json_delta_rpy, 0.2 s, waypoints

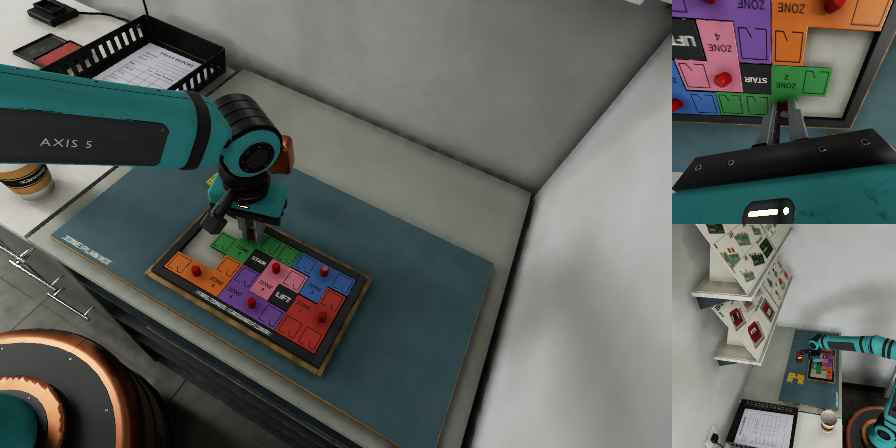R 602 -148 40, 0 0 -100, -50 87 0, 13. Camera 375 -462 614, 49 32 -81, 66 -74 11

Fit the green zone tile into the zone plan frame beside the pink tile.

{"arm": {"position": {"x": 0.8, "y": -0.4, "z": -0.2}, "grip": 0.25}}
